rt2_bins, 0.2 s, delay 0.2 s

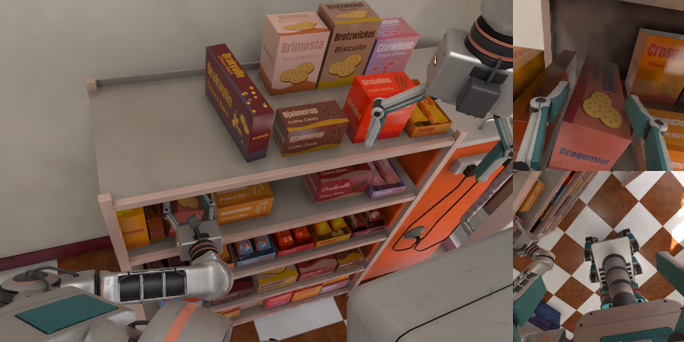R 416 48 595, 0 0 -100, 0 -100 0, 144. L 521 476 130, 77 60 -19, 60 -80 -7, 82. Camera -32 196 998, 63 12 -77, 31 -94 11

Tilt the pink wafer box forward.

0 128 128 128 128 128 128 0 129 127 130 121 124 128 109
